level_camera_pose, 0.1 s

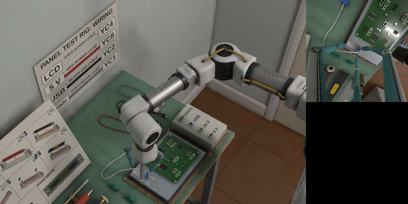R -26 1369 801, -2 100 10, 80 7 -59, 54, tips 0 -51 199, 21 12 200, -21 12 200. Base. Camera 1437, 0 78 63, 100 0 0
R494842450498600510580507441054t500500500i500500500m500500500 B500500500

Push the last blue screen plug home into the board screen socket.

R495833449497600510581508441054t500499500i501500501
